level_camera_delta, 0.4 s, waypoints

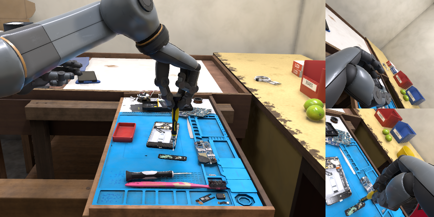R 34 217 615, 3 100 -1, 88 -2 47, 4, tips 17 35 123, 24 57 125, 6 54 124, -14 43 56. L -221 193 743, 100 2 -5, -6 5 -100, 43, tips 17 -17 124, 26 -76 125, 6 -76 125, -13 -40 67. Camera 353, 1 36 93, 100 -3 0

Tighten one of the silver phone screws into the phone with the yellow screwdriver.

R500507499500500500496t501512496i500493498m500494497r500500500 L500500500t500500500i500500500m500500500r500500500
